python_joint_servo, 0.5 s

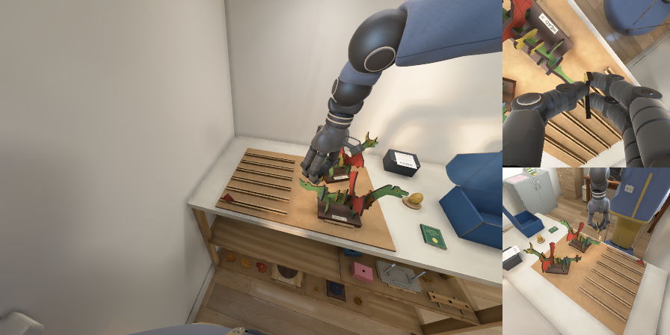R joints 131 30 -113 125 -66 29 50, 583 -64 212, -3 5 -100, -70 71 5, 0, tips 0 -10 176, 15 12 178, -15 12 177. Torso joints 574. Base. Camera 137 21 580, 73 23 -64, 29 -96 0
arm.servo_j([2.286, 0.517, -1.970, 2.182, -1.146, 0.513, 0.881])
arm.gripper.move(0.000)
arm.move_thumb(0.000, -0.010, 0.176)
arm.move_index(0.015, 0.012, 0.178)
arm.move_middle(-0.015, 0.012, 0.177)
torso.move(0.574)
base.move(0.000, 0.000, 0.000)

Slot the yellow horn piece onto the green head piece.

arm.servo_j([2.368, 0.709, -2.034, 2.169, -1.254, 0.556, 1.007])
arm.move_thumb(0.000, 0.017, 0.160)
arm.move_index(0.015, -0.011, 0.166)
arm.move_middle(-0.015, -0.009, 0.167)
torso.move(0.573)
